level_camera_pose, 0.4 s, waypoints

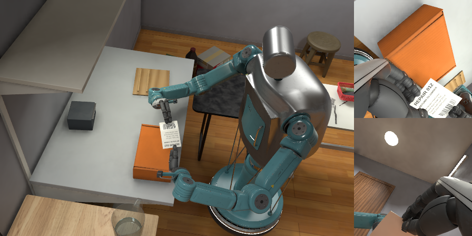R 66 1058 982, 29 23 -93, -9 -96 -27, 0, tips 14 39 125, 21 50 125, 4 51 125. L 92 1079 840, -5 -20 98, 5 -98 -20, 23, tips 15 -27 125, 21 -66 125, 4 -66 125. Base. Camera 2054, 7 73 69, 100 -10 0
R517765496529523407491404473000t500500500i500500500m500500500 L523770460495480598505402480023t500500500i500500500m500500500 B500500500

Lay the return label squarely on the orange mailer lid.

R516765494513526404485405472000t502509497i499495498m500496498 L521769459511488599527405486024i500499500m499500500
